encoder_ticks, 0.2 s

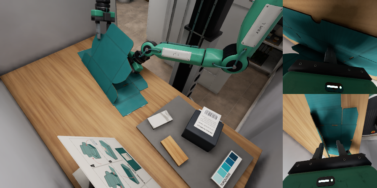R joints -33 29 9 127 45 -71 -77, 333 -317 152, 34 33 -88, -94 13 -32, 45. L joints -1 3 -64 87 -27 -47 68, 354 -154 18, 58 -39 -72, 24 92 -30, 0. Torso joints 871. Base. Camera 736 354 642, -46 -42 -78, -72 69 6
1676,2375,2147,3496,2560,1246,1167,45,2038,2083,1324,3033,1738,1513,2820,0,871,0,0,2048

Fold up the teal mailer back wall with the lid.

1795,2400,2130,3468,2576,1162,1210,45,2043,2079,1324,3009,1749,1516,2819,0,870,0,0,2048
